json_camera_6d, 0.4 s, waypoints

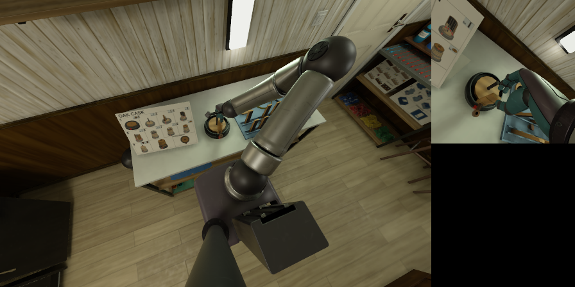R 27 -150 859, 1 45 89, -27 -85 44, 23, tips 15 27 125, 24 65 125, 7 66 125, -10 40 66, -21 40 60. Base. Camera 920, 0 -43 -90
{"arm": {"position": [0.027, -0.150, 0.859], "rotation": [-0.962, 0.251, -0.112, -0.274, -0.855, 0.441], "gripper": 0.023, "thumb": [0.015, 0.027, 0.125], "index": [0.024, 0.065, 0.125], "middle": [0.007, 0.066, 0.125], "ring": [-0.010, 0.040, 0.066], "little": [-0.021, 0.040, 0.060]}, "base": [0.000, 0.000, 0.000]}

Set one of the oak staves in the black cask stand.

{"arm": {"position": [0.183, -0.168, 0.855], "rotation": [-0.948, 0.288, -0.132, -0.317, -0.850, 0.420], "gripper": 0.023, "thumb": [0.015, 0.027, 0.125], "index": [0.024, 0.065, 0.126], "middle": [0.007, 0.065, 0.125], "ring": [-0.010, 0.040, 0.066], "little": [-0.021, 0.040, 0.060]}, "base": [0.000, 0.000, 0.000]}
